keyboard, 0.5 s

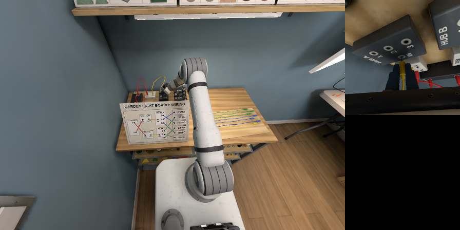R -96 692 755, -65 71 27, -38 0 -93, 11. Base. Camera 772, 0 80 59, 100 0 0

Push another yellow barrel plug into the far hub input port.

> d1 f21 s1 x11
